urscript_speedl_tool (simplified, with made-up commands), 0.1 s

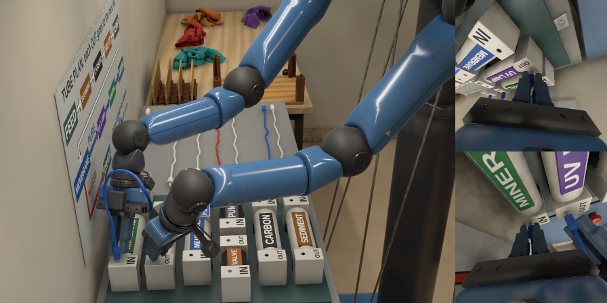R -243 746 972, -13 85 -51, 97 1 -24, 13. L -162 743 954, -38 85 35, -69 -1 -72, 13. Base. Camera 848, -1 48 88, 100 3 0

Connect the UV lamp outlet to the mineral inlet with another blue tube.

right: speedl(in_tool([0.000, 0.000, 0.000, 0.00, 0.00, 0.00]), a=5)
right: rq_move(254)
left: speedl(in_tool([0.000, 0.000, 0.000, 0.00, 0.00, 0.00]), a=5)
left: rq_move(255)
set_base([0.000, 0.000, 0.00])
